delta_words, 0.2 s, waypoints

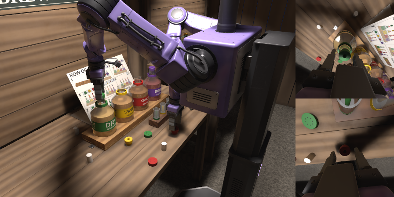R 127 620 902, 0 100 -1, 50 0 86, 60. L -217 434 877, -1 100 0, -4 0 100, 56. Base. Camera 671, -1 46 89, 100 1 0

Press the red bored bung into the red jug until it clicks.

R down 19 tipaway 0 L up 4 tipaway 0 B500500500
